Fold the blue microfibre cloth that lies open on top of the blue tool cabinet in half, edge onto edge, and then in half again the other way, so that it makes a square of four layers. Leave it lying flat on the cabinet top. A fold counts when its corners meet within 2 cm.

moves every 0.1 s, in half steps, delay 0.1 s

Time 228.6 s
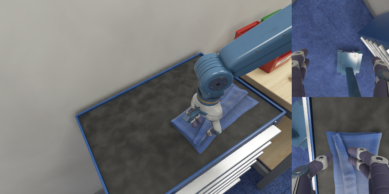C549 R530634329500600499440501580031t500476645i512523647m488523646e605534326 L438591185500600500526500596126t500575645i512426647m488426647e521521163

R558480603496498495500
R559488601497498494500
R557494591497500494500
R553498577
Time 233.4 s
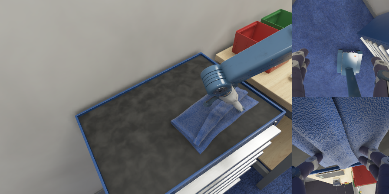C549 R565649363546583532458488590077t500454645i512548647m488547647e610554334 L438590185499600500526500596126t500575645i512426647m488426647e521521163

R517500507t500487500i500507500
R517500507t500488500
Rt500489499
R520500502t500490499i500500501
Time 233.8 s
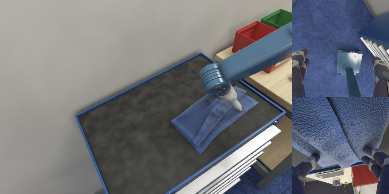C549 R565648364546583531459489590090t500447646i512555646m488553647e608553334 L438590185499600500526500596126t500575645i512426647m488426647e521521163

R520500502i500498500
Ri500497500
Rt500495500
Rt500496500
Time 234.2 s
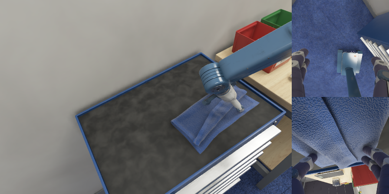C549 R565648365546583531459489590094t500442645i512553646m488553647e608553334 L438590185500600500526500596126t500575645i512426647m488426647e521521163

Rt500491499i500505500m500506500
R520500502
R519502503t500491499i500505500
R517500502i500503500
R517500502i500502500
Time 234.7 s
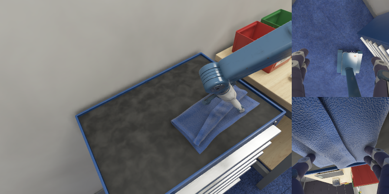C549 R565648365546583531459489590103t500438645i512558647m488558647e608553334 L438590185500600500526500596126t500575645i512426647m488426647e521521163

Rt500496500
Rt500497500
Rt500498500i500501500
Rt500499500
R518498501t500506501i500495500m500494500
R520486502t500514501i500489500m500488500
R520470502i500488500m500488500
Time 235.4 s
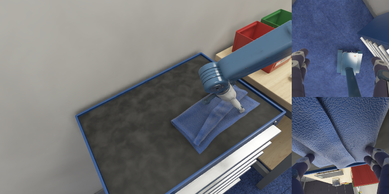C549 R565648365546583531459489590104t500437645i512558647m488557647e607552333 L438590185500600500526500596126t500575645i512426647m488426647e521521163

R520460502t500510500i500488500m500488500
R518456501t500505500i500488500m500488500
R514458496497500501500t500505500i500488500m500488500
R507460495494498503500t500507500i500488500m500488500
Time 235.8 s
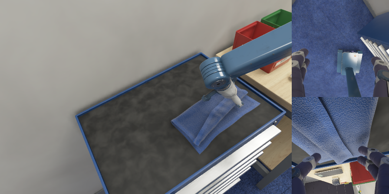C549 R564644366545583532459488590078t500450646i512545647m488544647e612554334 L438590186500600500526500596126t500575645i512426647m488426647e521521163

R505464496489496508500t500509500i500488500m500488500
R504470497485494510500t500509500i500488500m500488500
R504476497483492511500t500511500i500495500m500495500
R504480497483492511500t500512500i500495500m500495500
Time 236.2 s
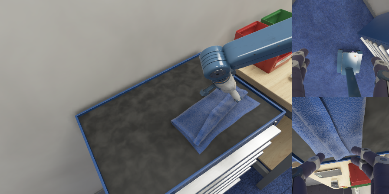C549 R560637365540588527457492590052t500460646i512529647m488528647e616555334 L438590185500600500526500596126t500575645i512426647m488426647e521521163

R503484495483492511500t500512500i500496500
R501486494483492511500t500506499i500493499m500494499
R501488494483492511500t500518494i500483495m500484495
R503488495483492511500t500505499i500497499m500497499
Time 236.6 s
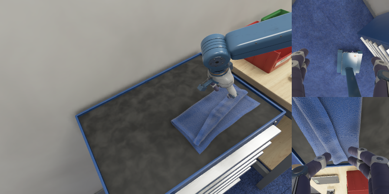C549 R555634364530594518451499587033t500473646i512523647m488522646e617555334 L438590185500600500526500596126t500575645i512426647m488426647e521521163

R503490495483492514500t500499501i500505501m500505501
R501492494483492514500
R499492493485492515500
R498492492487492516500m500502501
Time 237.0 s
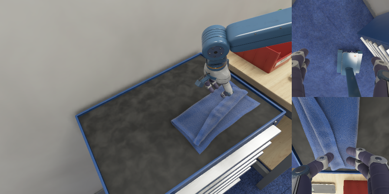C549 R550634363520598508446504584027t500477645i512521646m488521646e617554334 L438590186500600500526500596126t500575645i512426647m488426647e521521163

R497494489486492517500
R499494490489492517500
R510494494494496511500
hold
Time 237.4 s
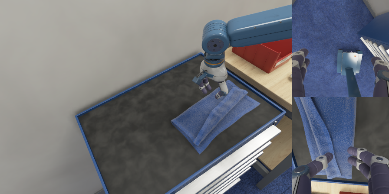C549 R544633362509600501440505580030t500476645i512523646m488523647e618554334 L438590186500600500526500596126t500575645i512426647m488426647e521521163

R524496493497500501500
hold
hold
R530510499508498493500t500504500i500496500m500495500
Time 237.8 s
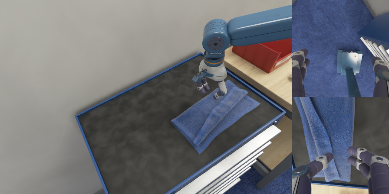C549 R543633362506600500439504579030t500476645i512523646m488523647e618555334 L438590186500600500526500596126t500575645i512426647m488426647e521521163

R538524502517496489500
R538532502521494487500t500504500i500496500m500495500
R536532501524494486500t500504500i500496500m500495500
R531534501520496488500t500504500i500496500
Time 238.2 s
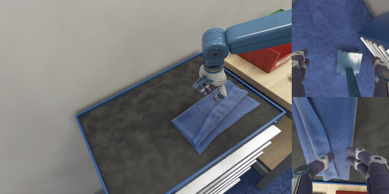C549 R545638363512599510437500578022t500480645i512519646m488518647e616554334 L438590186500600500526500596126t500575645i512426647m488426647e521521163

R530536500514498492500t500503499i500498499m500497499
R527528501t500511496i500492497m500491496
R525518500t500502499i500498499m500497499
R522506501t500506498i500495499m500494498
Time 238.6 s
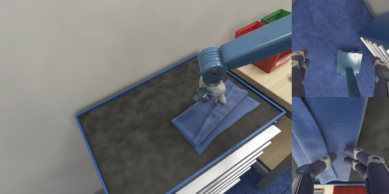C549 R547646364518596521435495576011t500486644i512515645m488513645e611552333 L437590185499600500526500596126t500575645i512426647m488426647e521521163

Rt500495502i500504502m500504502
R520492497t500499501i500502501m500501501
Rt500503500i500499500m500499500
Rt500504499
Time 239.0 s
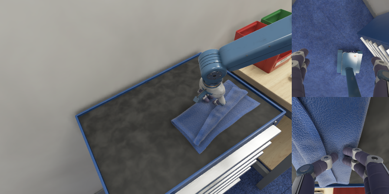C549 R547648364518596521435495576009t500486644i512513645m488512646e610552333 L438590186499600500526500596126t500575645i512426647m488426647e521521163

hold
Rt500500501i500499500
Rt500486503i500500501m500500501
Rt500475504
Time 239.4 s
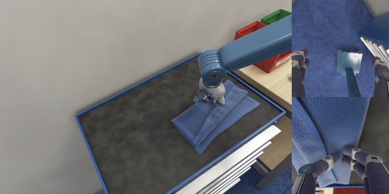C549 R547648364518596521435495576004t500490643i512512645m488509645e610552333 L438590186500600500526500596126t500575645i512426647m488426647e521521163

Rt500469504
Rt500469501
Rt500475500
Rt500481499
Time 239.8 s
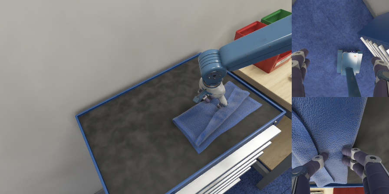C549 R547648364518596521435495576032t500461648i512511645m488510646e610552333 L438590185500600500526500596126t500575645i512426647m488426647e521521163

Rt500486500
Rt500489500
Rt500490500
Rt500490499
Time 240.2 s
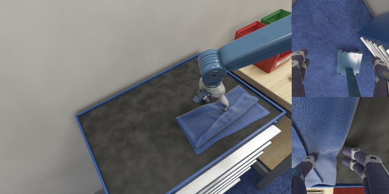C549 R547648364518596521435495576053t500441648i512512646m488510646e610552333 L438590185500600500526500596126t500575645i512426647m488426647e521521163

Rt500490498
Rt500490498
hold
hold
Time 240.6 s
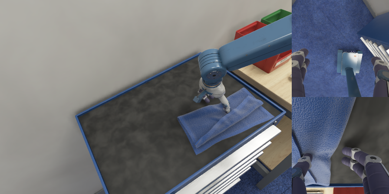C549 R547648364518596521435496576065t500429646i512512646m488510646e610552333 L438590186500600500526500596126t500575645i512426647m488426647e521521163

hold
hold
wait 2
R516470491t500508500i500518501m500518501
R510444482498496499500t500520500m500520501
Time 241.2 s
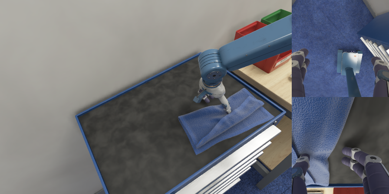C549 R547648364518596521435496576068t500426646i512512646m488510646e610552333 L438590186500600500526500596126t500575645i512426647m488426647e521521163

R499436470493476496500t500520499
R489442457486454492500t500519499
R483456452482438492500t500517500
R480466450479430493500t500515500
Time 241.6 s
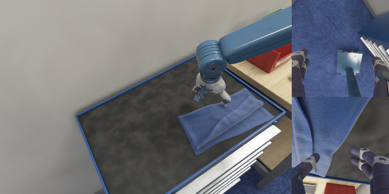C549 R542636357516597519419502559062t500450645i512529647m488529647e610546331 L438590186499600500526500596126t500575645i512426647m488426647e521521163

R480476453481428494500t500512500
R481480455481426494500
R481484455481426497500t500506499i500494499m500494499
R479486454480426498500t500504500i500501500m500501500
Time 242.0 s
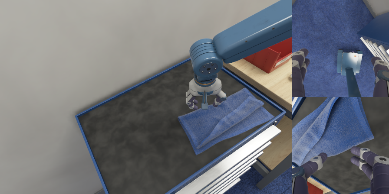C549 R534632347512598513401510508048t500464646i512529647m488529647e604536327 L438590186499600500526500596126t500575645i512426647m488426647e521521163

R476490452483428498500t500507499i500496499m500496499
R473492453485432499500t500502500i500503500m500503500
R472496451488440500500
R473498453490454501500
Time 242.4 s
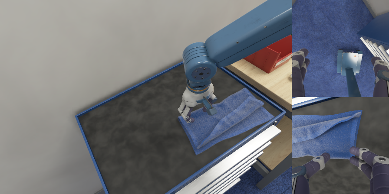C549 R526630337507599507410510457041t500469645i512528646m488528646e595529321 L438590186499600500526500596126t500575645i512426647m488426647e521521163

R479504459495474502500
R487508470
R497506485
hold
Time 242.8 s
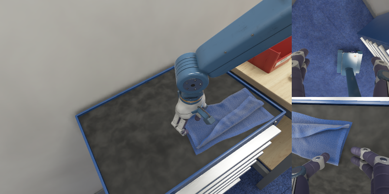C549 R519632329506600506418508443044t500469645i512530646m488530646e586523314 L437590185499600500526500596126t500575645i512426647m488426647e521521163

hold
R512496502498500499500
hold
hold
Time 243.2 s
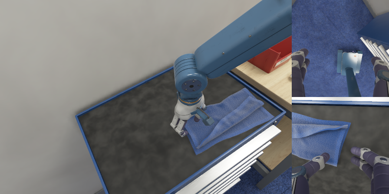C549 R519632329506600505419507442044t500469645i512530646m488530646e585523314 L438590186499600500526500596126t500575645i512426647m488426647e521521163

hold
hold
hold
R510496503
R510496503
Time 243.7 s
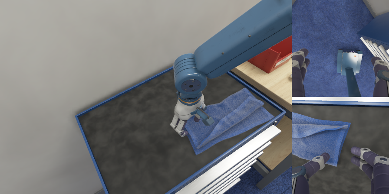C549 R519632329506600505419507442044t500469645i512530646m488530646e585523314 L438590186500600500526500596126t500575645i512426647m488426647e521521163

hold
hold
R522498510497502501500t500488500i500513500m500513500
R534498521494504499500t500476500i500525500m500524500
R541498525490506497500t500465500i500534500m500534500
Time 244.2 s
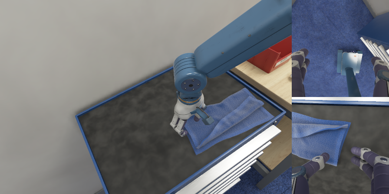C549 R519632329505600504419507442049t500466645i512532647m488533647e586524315 L437590185500600500526500596126t500575645i512426647m488426647e521521163

R543498526490508497500t500477501
R541498525489508499500t500486500i500515499m500515499
R541496525488508498500t500493499
R541496525487508495500
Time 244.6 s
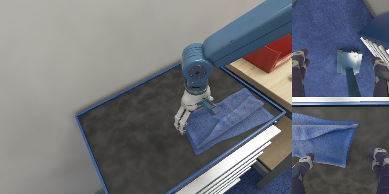C549 R525632334506600496416503446114t500434646i512565647m488565647e595530322 L438590186500600500526500596126t500575645i512426647m488426647e521521163

R544498524487508495500t500499500
R542498523487508495500
R544498524487508495500t500501500
R544498524487508495500
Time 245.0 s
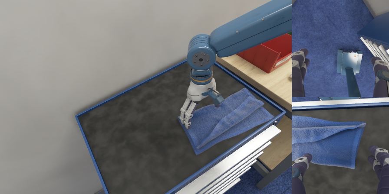C549 R531632339508599486414500450119t500431646i512567647m488567647e602537327 L438590186500600500526500596126t500575645i512426647m488426647e521521163

R545498522487508495500
R543498521489506496500
R543498521489506496500
R546500521489506494500
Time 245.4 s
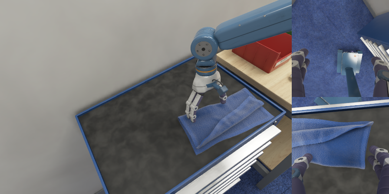C549 R537633344509597477411497454118t500432646i512567647m488567647e606543330 L438590186500600500526500596126t500575645i512426647m488426647e521521163

R546502521491506495500
R544502520495504497500
R545502518496504498500
R546506516
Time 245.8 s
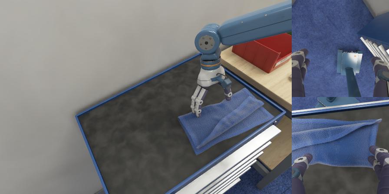C549 R543634349510595470410496457119t500432646i512567647m488567647e610549332 L438590186500600500526500596126t500575645i512426647m488426647e521521163

R546508516
R543512512499500497500
R541516509
R536522506
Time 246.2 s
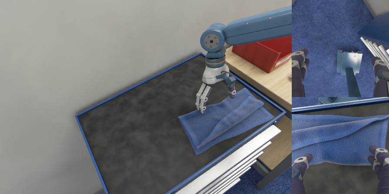C549 R548638354510595469409496458119t500432646i512567647m488567647e613554334 L438590186500600500526500596126t500575645i512426647m488426647e521521163

R530524503
R526524498
R523524496
R519518494
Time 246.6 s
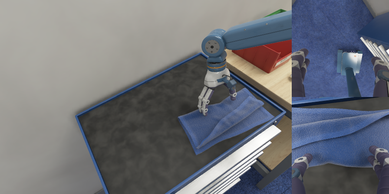C549 R550644356511594469409497458119t500432646i512567647m488567647e612556334 L438590186500600500526500596126t500575645i512426647m488426647e521521163

R518510496
R519502494
R519496494
hold
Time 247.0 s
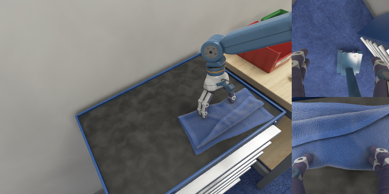C549 R550649356511595469409497458119t500431645i512567647m488567647e610556334 L438590185499600500526500596126t500575645i512426647m488426647e521521163

hold
R513494498499498502500t500495500i500505500m500506500
R506494501499494502500t500494500m500507500
R497496505500490500500t500495500m500506500
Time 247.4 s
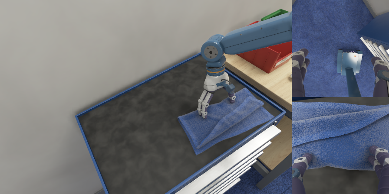C549 R550648356511595469410497457122t500430645i512569647m488569646e609555334 L438590185499600500526500596126t500575645i512426647m488426647e521521163

R492496507500486500500t500497500
R486496508500486500500
R484496509499486502500
R484496509499484502500t500501500
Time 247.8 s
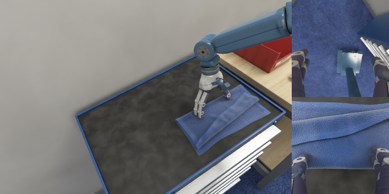C549 R546648358514595471414497449126t500424645i512572646m488573647e598551332 L438590185499600500526500596126t500575645i512426647m488426647e521521163

R484496507500484500500t500504501i500497501m500499500
R484498507502486501500t500508503i500495502m500495502
R482498508502486501500t500510503i500493502m500493502
R482496508500486500500t500508503
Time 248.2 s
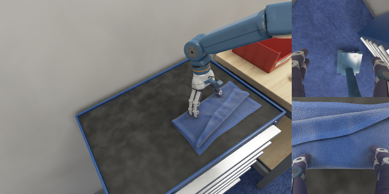C549 R540648361517595473420497440126t500426646i512570647m488573647e587550329 L438590185499600500526500596126t500575645i512426647m488426647e521521163

R482498508500484500500t500505502m500497501
R482500508500486500500t500502501i500500499m500499500
R482500508499486502500t500500499i500502499m500501499
R485498506499488502500t500499499i500503499m500501499
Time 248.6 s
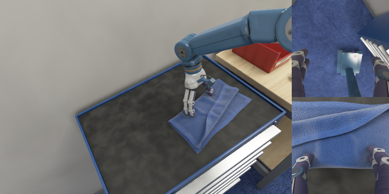C549 R535648363520595475427497431119t500431648i512565648m488569648e577552326 L438590185499600500526500596126t500575645i512426647m488426647e521521163

R491498504500490500500
hold
R506498497
Rt500501500
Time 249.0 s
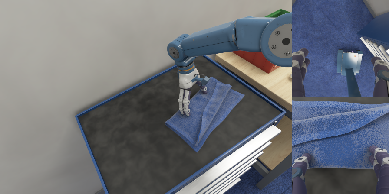C549 R530648365522595476433497426124t500428646i512568648m488570647e572555324 L438590185499600500526500596126t500575645i512426647m488426647e521521163

hold
hold
R513480498t500504501i500498500m500498500
R514464496t500517504i500489502m500489503
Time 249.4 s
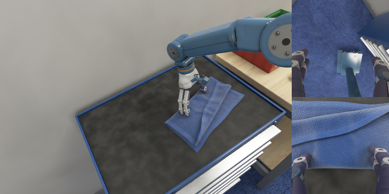C549 R530648365522595476433497426124t500428646i512568648m488570647e571555324 L438590185499600500526500596126t500575645i512426647m488426647e521521163

R514460496503506499500t500531504i500478503m500477504
R516464495505512498500t500539501i500470502m500470503
R516472495508522498500t500531498i500475500m500475500
R515478497509530496500t500484496i500507497m500509496
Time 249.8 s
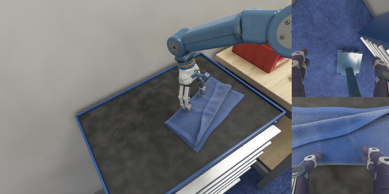C549 R530642365521595477431498428074t500457650i512547650m488549651e575551325 L438590186500600500526500596126t500575645i512426647m488426647e521521163

R514484499509532496500t500480497i500504497m500505496
R514486499511532497500t500488497i500492497m500500497
R515488497509526496500t500506498i500492498
R515490497505516498500t500512499i500488499m500490499
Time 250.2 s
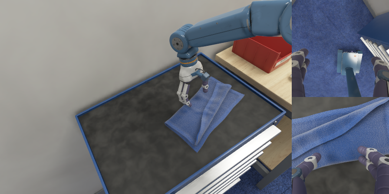C549 R531640365518596479418503442079t500450647i512544648m488547648e579547325 L438590186500600500526500596126t500575645i512426647m488426647e521521163

Rt500511500i500488500m500488500
Rt500511500i500488500m500488500
Rt500512500i500488500m500488500
Rt500512500i500495500m500487500
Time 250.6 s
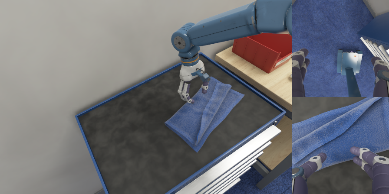C549 R531639365517597481413505450049t500464646i512527647m488533647e580546326 L438590185500600500526500596126t500575645i512426647m488426647e521521163

Rt500513500i500496500m500493500
Rt500506500i500498500m500494500
Rt500503499i500497499m500497499
R515494497503510499500t500512496i500489497m500489497
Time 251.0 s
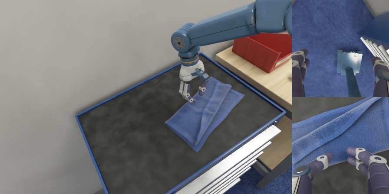C549 R531639365517597480414505450026t500478646i512520647m488522647e580546326 L438590186500600500526500596126t500575645i512426647m488426647e521521163

R520492497508528498500t500505500i500496500m500494500
R525492500514544496500t500503501i500498501
R527492501516554495500t500505499i500496499m500496499
R528492499518558496500t500500501i500500501m500500501
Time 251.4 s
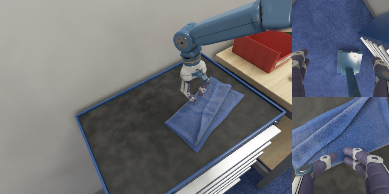C549 R532639365515597483406508466014t500484645i512515646m488515646e584545327 L437590186500600500526500596126t500575645i512426647m488426647e521521163

R528492499517560498500m500501501
R526492498514562499500m500502501
R526492498514560499500t500499500i500501500
R528492499513560501500
